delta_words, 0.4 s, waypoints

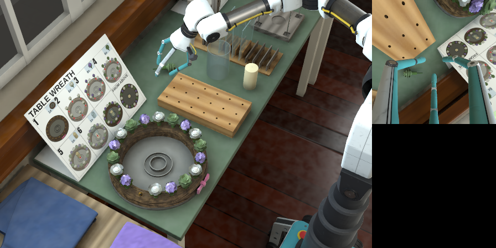R -92 1318 1290, -45 89 1, -89 -45 5, 54, tips 0 -33 199, 29 16 200, -29 17 199. Base. Camera 2229, 0 78 62, 100 1 0

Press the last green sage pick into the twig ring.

R right 30 down 31 away 83 tipnear 11 cw 31 tipright 7 open 1t500499500i500500500m500500500
